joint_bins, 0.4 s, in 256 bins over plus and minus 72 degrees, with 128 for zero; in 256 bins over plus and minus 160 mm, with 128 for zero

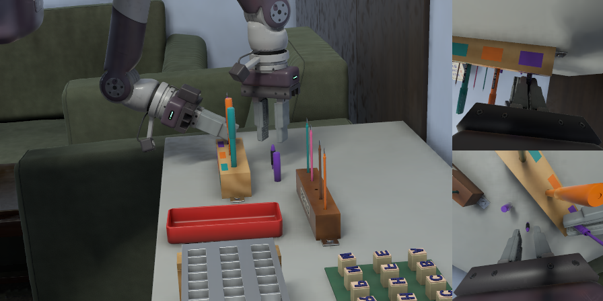R joints -20 75 16 54 0 35 -28, 529 -22 68, 0 0 -100, -75 67 0, 28. L joints -23 67 56 71 1 -78 0, 461 23 68, 84 -34 -43, 38 93 0, 9. Torso joints 825. Base. Camera 165 -1286 466, 20 93 -31, 97 -23 -6

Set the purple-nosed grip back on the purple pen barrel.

128 135 126 123 128 128 128 75 128 128 128 128 128 128 128 0 128 128 128 128
